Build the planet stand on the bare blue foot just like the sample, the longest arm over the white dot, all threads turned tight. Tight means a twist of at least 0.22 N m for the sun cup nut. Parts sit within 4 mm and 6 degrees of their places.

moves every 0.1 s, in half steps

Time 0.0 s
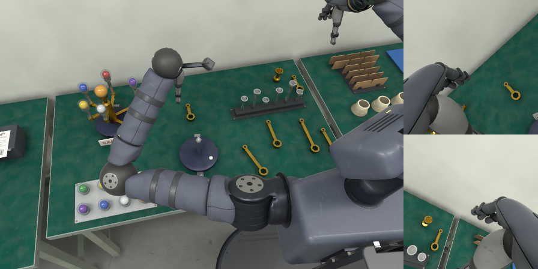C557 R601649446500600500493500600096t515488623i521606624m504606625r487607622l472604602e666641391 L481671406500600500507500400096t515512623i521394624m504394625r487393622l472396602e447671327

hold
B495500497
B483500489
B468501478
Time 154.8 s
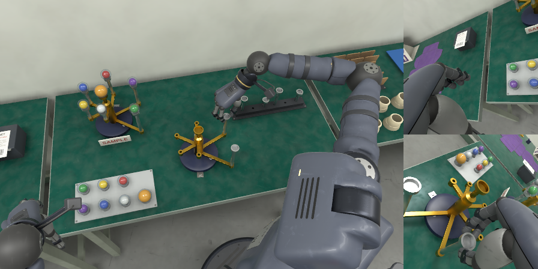C557 R522707401500600500410500456019t515528624i523562626m506563625r490543556l478541551e620657400 L410671297500600500567500426096t515512623i521394624m504394625r487393622l472396602e432670214

R500516504t501515496i499491497m500494498
R502512504t500505499i500497499m500498499
R501504502t500499500i500501500m500501500
Rt500498500i499502500m500502500
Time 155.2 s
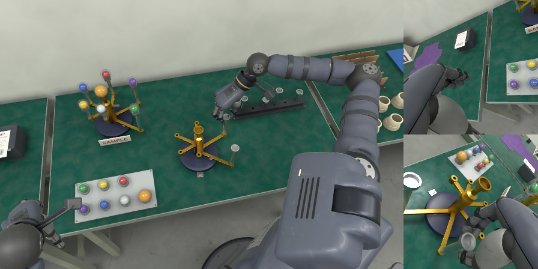C557 R522709402500600500410500456023t515526624i524564626m506564625r490543556l478541551e620658401 L410671297500600500567500426096t515512623i521394624m504394625r487393622l472396602e432670214

Rt500497500i499503500m500503500
Rt500496500i500504500m500504500
Rt500494500i500509500m500507500r500498503l500499504
Rt500496500i500507500r500499503l500499503
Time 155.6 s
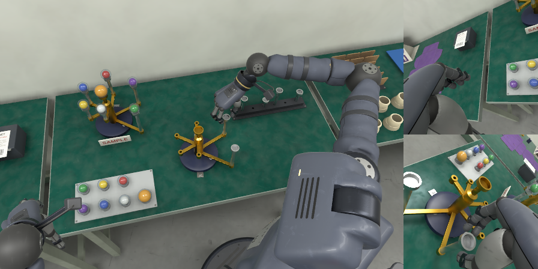C557 R522709402500600500410500456031t515522624i523569626m506569625r490543557l478541551e620658401 L410671297500600500567500426096t515512623i521394624m504394625r487393622l472396602e432670214

Ri500504500r500498506l501498505
Rr500499503l501500503
Rm501501500l500500503
Rr500500502l500500503
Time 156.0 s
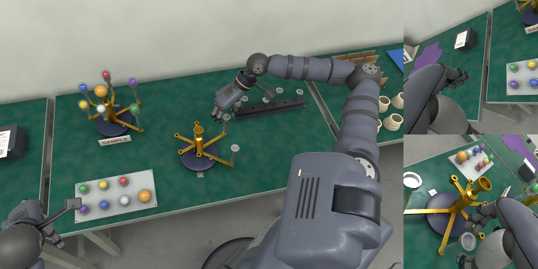C557 R522709402500600500410500456037t514520624i523573626m506573625r490541562l478540556e620658401 L410671297500600500567500426096t515512623i521394624m504394625r487393622l472396602e432670214

Rl500500502
Rr500500502
Rr500500502l501500501
hold
Rr500500502
R500492500r500499501l500499501
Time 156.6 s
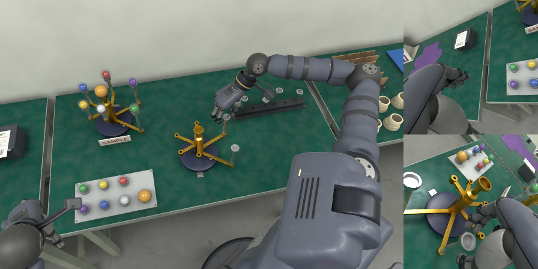C557 R522709402500600500410500456038t514520624i523573626m507573625r490541565l479540559e620658401 L410671297500600500567500426096t515512623i521394624m504394625r487393622l472396602e432670214

R504468503
R514450509
R539450527500504500500
R565462547500508500500e545490479
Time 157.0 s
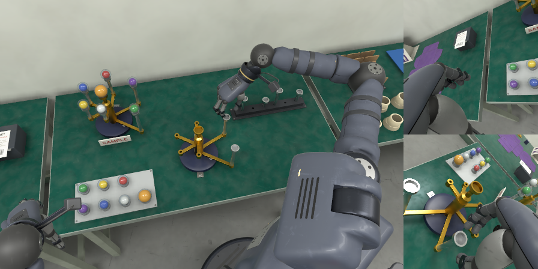C557 R526700405500600500410500457038t514520624i523573626m507573625r490540566l478539560e623657399 L410671297500600500567500426096t515512623i521394624m504394625r487393622l472396602e432670214

R587482563500512500500
R598500571500514500500
R601514574500514500500
R599520575500514500500
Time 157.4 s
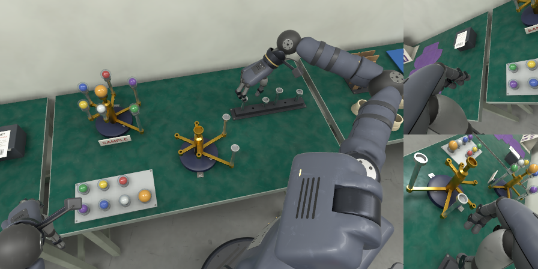C557 R544699418500600500406500465038t514520624i523573626m507573625r490540566l478539560e636659392 L410671297500600500567500426096t515512623i521394624m504394625r487393622l472396602e432670214

R598524573499514498500
R598530571499514498500
R595536570502514499500
R586540566502512499500
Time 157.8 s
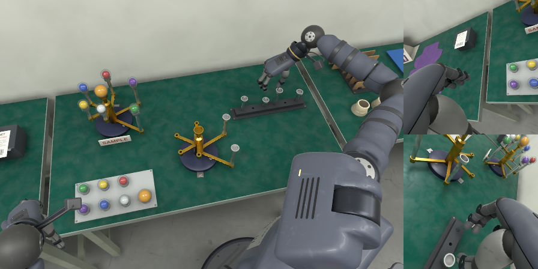C557 R568706436499600500403499477038t514520624i523573626m507573625r490540566l478539560e643661387 L410671297500600500567500426096t515512623i521394624m504394625r487393622l472396602e432670214

R562540547
R536534526499504498500
R515518512
R504504503502500499500
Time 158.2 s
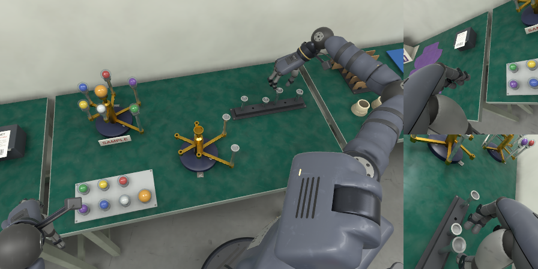C557 R578713443500600499402500480038t514520624i523573626m507573625r490540566l478539560e644662386 L410671297500600500567500426096t515512623i521394624m504394625r487393622l472396602e432670214

hold
hold
hold
R500516500
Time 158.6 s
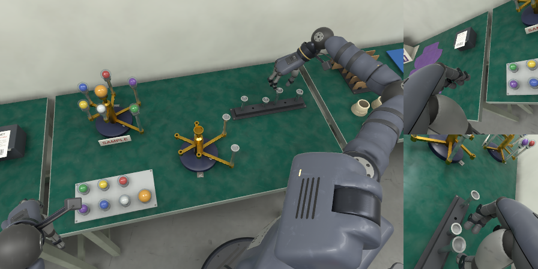C557 R578713443500600500402500480038t514520624i523573626m507573625r490540566l478539560e644662386 L410671297500600500567500426096t515512623i521394624m504394625r487393622l472396602e432670214

R500532500t501504500i500495500m500496500
R498534501t501505500i500494500m500495500
R498528501i500494500
R500518500t500504500i500494500m500495500
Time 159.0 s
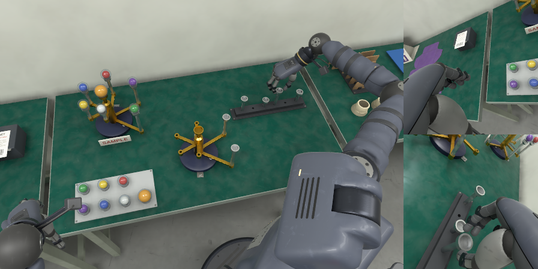C557 R578719444500600500402500480030t515524624i523568626m507569625r490540566l478539560e643663387 L410671297500600500567500426096t515512623i521394624m504394625r487393622l472396602e432670214

Rt500504500i500494500m500495500
Ri500494499m500495500
Rt500499500i500499499m500495500
Rt500501500i500498499m499500500
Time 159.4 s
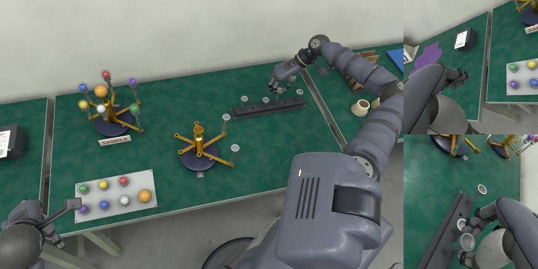C557 R578720443500600500402500480023t515525625i524563626m507564625r490540566l478539560e643663387 L410671297500600500567500426096t515512623i521394624m504394625r487393622l472396602e432670214

Rt501510498i500495499m500498499r500500499l501500499
Rt501518496i499492498m500495498r500500497l501500497
Ri499492498m500494498
Rt502515496i498490497m499493497r500500497l501500497
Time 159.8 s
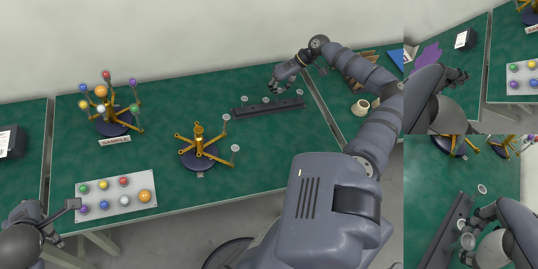C557 R578720443500600500402500480021t514528624i524563626m507564625r490540563l479539558e643663387 L410671297500600500567500426096t515512623i521394624m504394625r487393622l472396602e432670214

Rr500500497l501501497
R499494498
R499468498t503515496r500500497l500500498
R499438498r500501497l500500498
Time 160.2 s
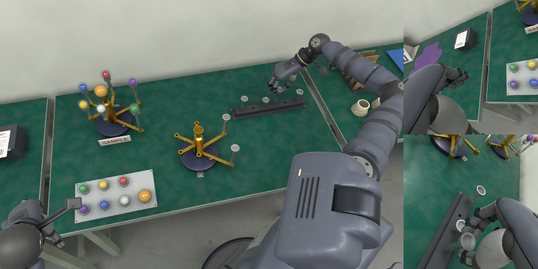C557 R578717443500600500402500480020t514527624i524562626m506563625r490540560l479540555e644663386 L410671297500600500567500426096t515512623i521394624m504394625r487393622l472396602e432670214

R488408495500494500500t503516495i498490497l500500498
R472390490500490500500r500501498l500501498e481480512
R447394480500484500500t503518495i498489497m500493497r500501498e471474522 Le500500500
R424410470500480500500t503519494i498488496m500492497l500501499
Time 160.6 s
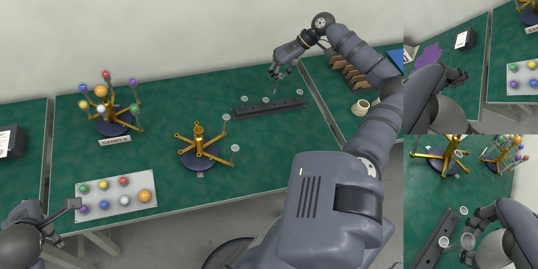C557 R572696441500600500404500473020t515528624i524563626m506563625r490541557l478540552e641659389 L410671297500600500567500426096t515512623i521394624m504394625r487393622l472396602e432670214

R405436464499480498500t503520494i498487496m500491497r500501499l500501499
R391460459499480498500r499501499l500501499
R387480455498480501500r499502499e435480536
R384494454498480501500e434478530
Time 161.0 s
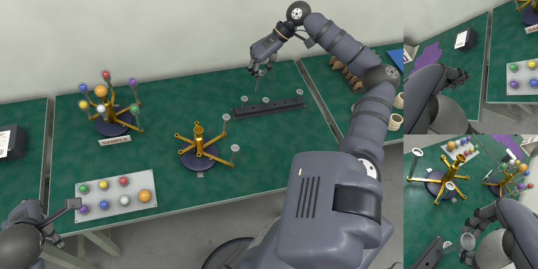C557 R549685432501600500409500458020t515528624i524562626m506562625r490542556l478541551e628654397 L410671297500600500567500426096t515512623i521394624m504394625r487393622l472396602e432670214

R384506454501480502500
R384514454501480502500
R384520454500480500500
R385526456500480500500
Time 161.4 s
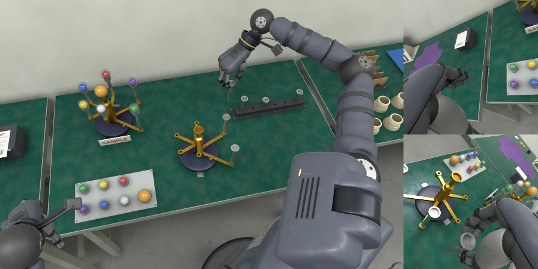C557 R523688422501600500417501444020t515528624i524562626m506562625r490543556l478541551e609652403 L410671297500600500567500426096t515512623i521394624m504394625r487393622l472396602e432671215

R388532457499480503500e404500516
R393536459499482503500e408504509
R413540466501490502500e421508505
R437542474500496500500
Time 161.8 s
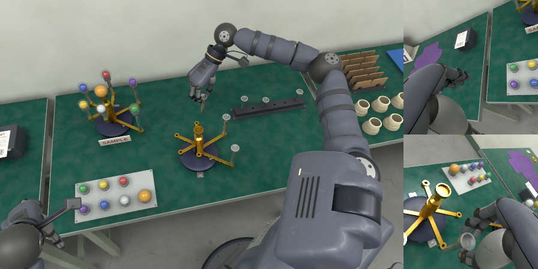C557 R499696413500600500425500434020t515528624i524562626m506562625r490543556l478541551e589653406 L410671297500600500567500426096t515512623i521394624m504394625r487393622l472396602e432671214

R471540488500498500500
R494536497
R503524501501500502500
hold
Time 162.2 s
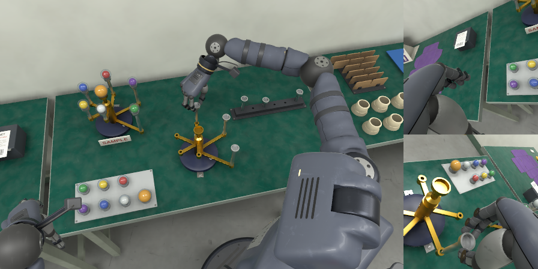C557 R495703411501600500425500434020t515528624i524562626m506562625r490543556l478541551e586656406 L410671297500600500567500426096t515512623i521394624m504394625r487393622l472396602e432671215

hold
hold
R500504496
R501508493
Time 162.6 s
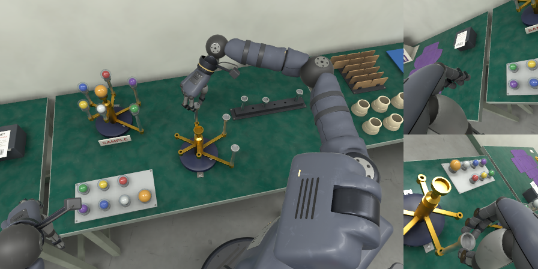C557 R495704411500600500425500434020t515528624i524562626m506562625r490543556l478541551e586657406 L410671297500600500567500426096t515512623i521394624m504394625r487393622l472396602e432671215

R502508495
R502506499
R500506500
R500508500
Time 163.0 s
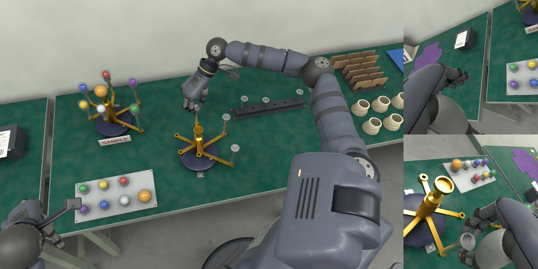C557 R495706410500600500425500434020t515528624i524562626m506562625r490543556l478541551e586658406 L410671297500600500567500426096t515512623i521394624m504394625r487393622l472396602e432671215

hold
R500502500
hold
hold
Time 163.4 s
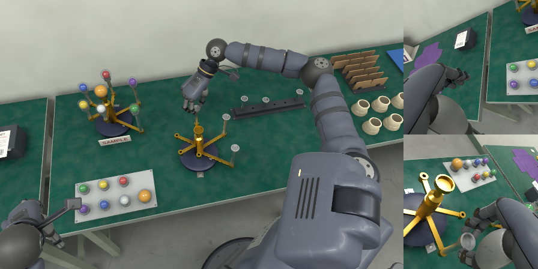C557 R495707410500600500425500434020t515528624i524562626m506562625r490543556l478541551e586658406 L410671297500600500567500426096t515512623i521394624m504394625r487393622l472396602e432671215

R499508503
R499516507t502515496i498490497m500494497
R500512504t501505499i499497499m500498499
R501504502t500499500i500501500m500501500
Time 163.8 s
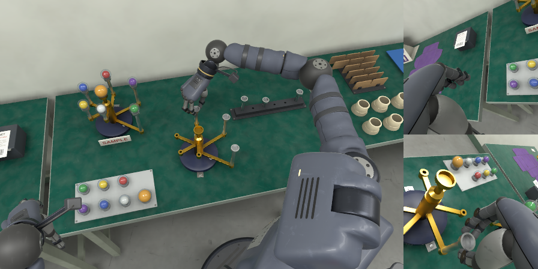C557 R495709411500600500425500434021t515526624i524562626m506563625r490543556l478541551e586659406 L410671297500600500567500426096t515512623i521394624m504394625r487393622l472396602e432671215

Rt500498500i500502500m500502500
Rt500497500i500503500m500503500
Rt500497500i500504500m500504500
Rt500494500i500509500m500508500r500498504l501499504
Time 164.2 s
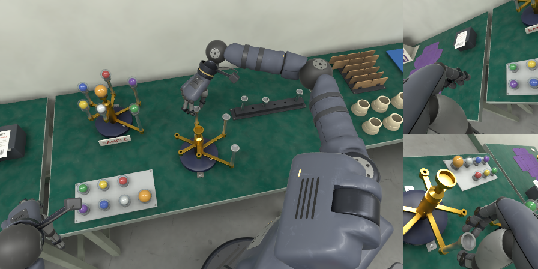C557 R495709411500600500425500434029t514523624i524567626m506567625r490543556l478541551e586659406 L410671297500600500567500426096t515512623i521394624m504394625r487393622l472396602e432671215

Rt501497500r500499504l500499503
Rr500498507l501498506
Rr500500504l500500503
Rr500501503l500500503
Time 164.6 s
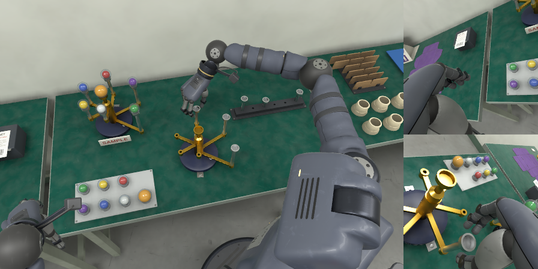C557 R495709411500600500425500434037t515521624i524573626m506573625r490541562l478540557e586659406 L410671297500600500567500426096t515512623i521394624m504394625r487393622l472396602e432671215

Rm501500500r500500502l500500502
Rr500500502
Ri499499499
Rr500499501l501500501
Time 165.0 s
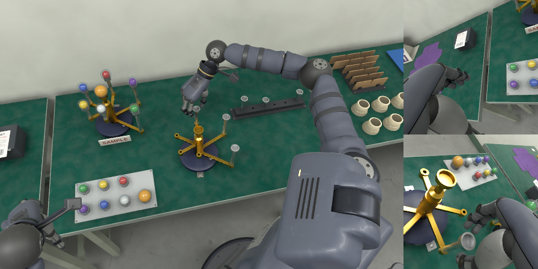C557 R495709411500600500425500434037t515521624i524573625m507573625r490541565l478540559e586659406 L410671297500600500567500426096t515512623i521394624m504394625r487393622l472396602e432671215

hold
R500492500r500499501
R504468503500502500500
R514448506500508500500e520470499
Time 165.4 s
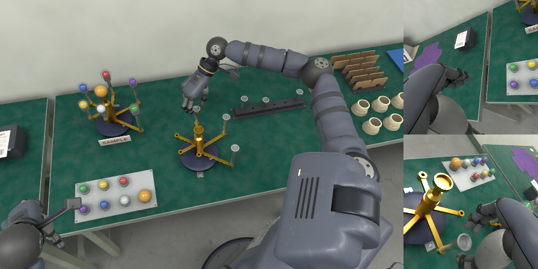C557 R496706412500600500425500434037t515521624i523572625m507573625r490540566l479540559e586658406 L410671297500600500567500426096t515512623i521394624m504394625r487393622l472396602e432671215

R539452518500524500500
R567470533500540500500
R593496549500556500500
R608516557500568500500
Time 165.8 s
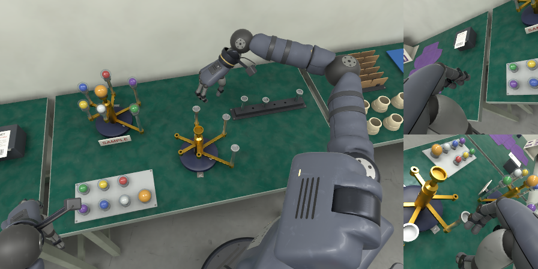C557 R512700420500600500406500465037t515521624i523572625m507573625r490540566l479540559e604654405 L410671297500600500567500426096t515512623i521394624m504394625r487393622l472396602e432671214

R610532556500572500500e625506467
R606542553500572500500e609508462
R601548551500570500500
R590552548500562500500
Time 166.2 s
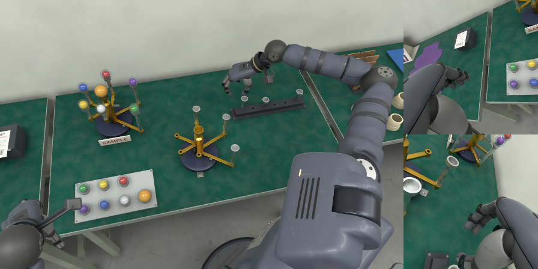C557 R536710432500600500402500519037t515521624i523572625m507573625r490540566l479540559e629657396 L410671297500600500567500426096t515512623i521394624m504394625r487393622l472396602e432671215

R565550534500540500500
R537540519500518500500
R515522508
hold
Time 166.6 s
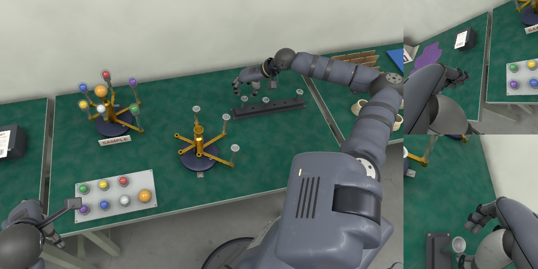C557 R543717436500600500405500532037t515521624i523572625m507573625r490540566l479540559e636660392 L410671297500600500567500426096t515512623i521394624m504394625r487393622l472396602e432671215

hold
hold
R500516500
R500532500t500504500i500497500m500496500
